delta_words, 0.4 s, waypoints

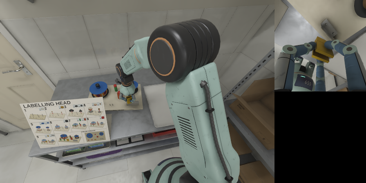R -57 580 428, 1 100 0, 93 -1 36, 22, tips 0 -18 145, 18 9 146, -17 9 146. Base. Head -12 50. Camera 1564, 0 76 65, 100 0 0

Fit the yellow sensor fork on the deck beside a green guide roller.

R left 128 down 4 away 23 cw 17 tipleft 1 close 15t500508497i485495493m515495494 B500500500
